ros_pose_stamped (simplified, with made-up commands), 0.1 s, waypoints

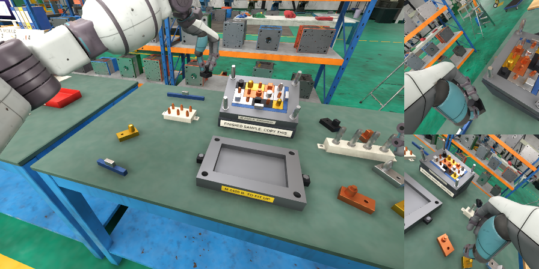R 621 -302 173, 0 0 -100, 98 17 0, 34, tips 21 31 153, 34 85 154, 9 86 155. L 969 219 195, 1 0 -100, -88 48 0, 11, tips 22 -38 153, 34 -70 154, 8 -69 154. Base. Camera 260 25 425, 76 23 -61, 29 -96 0
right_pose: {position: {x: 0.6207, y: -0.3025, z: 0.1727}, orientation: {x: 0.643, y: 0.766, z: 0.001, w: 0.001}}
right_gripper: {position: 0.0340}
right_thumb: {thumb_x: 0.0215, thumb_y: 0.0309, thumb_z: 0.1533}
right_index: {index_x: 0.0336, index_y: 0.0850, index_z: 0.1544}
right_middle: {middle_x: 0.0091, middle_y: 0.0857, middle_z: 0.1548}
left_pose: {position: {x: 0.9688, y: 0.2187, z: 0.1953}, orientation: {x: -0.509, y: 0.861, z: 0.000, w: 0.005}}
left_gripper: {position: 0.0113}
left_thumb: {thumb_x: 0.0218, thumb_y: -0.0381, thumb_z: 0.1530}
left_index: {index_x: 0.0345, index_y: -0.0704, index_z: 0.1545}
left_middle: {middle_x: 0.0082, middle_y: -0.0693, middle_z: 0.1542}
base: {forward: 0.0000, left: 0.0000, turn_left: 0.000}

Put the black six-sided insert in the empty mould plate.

right_pose: {position: {x: 0.6208, y: -0.3026, z: 0.1734}, orientation: {x: 0.643, y: 0.766, z: 0.001, w: 0.001}}
right_gripper: {position: 0.0339}
right_thumb: {thumb_x: 0.0215, thumb_y: 0.0308, thumb_z: 0.1533}
right_index: {index_x: 0.0337, index_y: 0.0852, index_z: 0.1544}
right_middle: {middle_x: 0.0091, middle_y: 0.0857, middle_z: 0.1547}
left_pose: {position: {x: 0.9425, y: 0.2045, z: 0.2029}, orientation: {x: -0.462, y: 0.887, z: 0.001, w: 0.000}}
left_gripper: {position: 0.0000}
left_thumb: {thumb_x: 0.0227, thumb_y: -0.0531, thumb_z: 0.1489}
left_index: {index_x: 0.0326, index_y: -0.0625, index_z: 0.1517}
left_middle: {middle_x: 0.0079, middle_y: -0.0617, middle_z: 0.1506}
